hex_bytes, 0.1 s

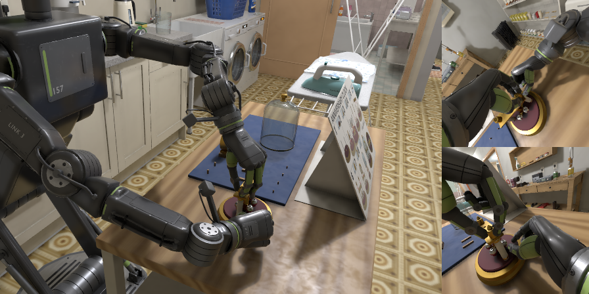R 112 552 682, 9 54 84, 98 -21 3, 0, tips 18 38 124, 16 57 126, 6 44 75, -10 40 66, -21 39 59. L 76 479 694, 1 100 1, -70 1 71, 6, tips 15 -36 123, 24 -58 125, 6 -58 125, -10 -40 64, -21 -39 58. Base. Camera 596, 3 47 88, 100 -6 0

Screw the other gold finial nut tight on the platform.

800800800800800800E84800800800800800800800800800800800800800800800800800800800800800FFF8037F67EF7F78137EC8008008008007F97EC800800800800800800
